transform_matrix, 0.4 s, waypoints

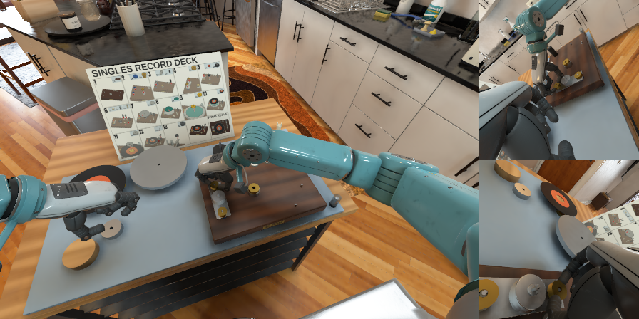R 486 -61 62, 0 0 -100, 63 77 0, 9, tips 17 29 106, 18 64 108, 7 44 67. L 387 152 174, 1 0 -100, -42 91 0, 19, tips 17 -23 106, 17 -70 108, 6 -44 74. Base. Head -18 49. Camera 142 -24 562, 63 -20 -75, -30 -95 0
right matrix: -0.774 0.634 -0.002 0.486 0.634 0.774 -0.005 -0.061 -0.001 -0.005 -1.000 0.062; gripper: 0.009; thumb: 0.017 0.029 0.106; index: 0.018 0.064 0.108; middle: 0.007 0.044 0.067
left matrix: -0.908 -0.420 0.006 0.387 -0.420 0.908 0.003 0.152 -0.006 0.000 -1.000 0.174; gripper: 0.019; thumb: 0.017 -0.023 0.106; index: 0.017 -0.070 0.108; middle: 0.006 -0.044 0.074
base: 0.000 0.000 0.000
head: -0.310 0.848

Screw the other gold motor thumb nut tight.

right matrix: -0.959 0.282 -0.002 0.485 0.282 0.959 -0.005 -0.060 0.000 -0.006 -1.000 0.061; gripper: 0.014; thumb: 0.017 0.026 0.106; index: 0.018 0.066 0.108; middle: 0.007 0.044 0.068
left matrix: -0.908 -0.420 0.006 0.387 -0.420 0.908 0.004 0.152 -0.006 0.001 -1.000 0.173; index: 0.017 -0.071 0.108
